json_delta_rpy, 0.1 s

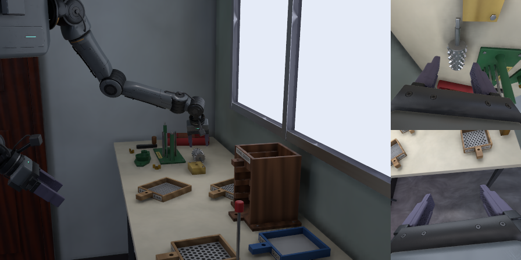R 503 -148 990, 39 63 -67, 85 -52 0, 94. L 280 740 902, -23 38 -90, -77 -63 -7, 63. Base. Camera 1436 -737 1408, -61 76 -23, 78 62 0

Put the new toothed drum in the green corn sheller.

{"left": {"position": {"x": 1.3, "y": -0.3, "z": -5.9}, "rotation": {"roll": 1.5, "pitch": 0.3, "yaw": 2.6}}}
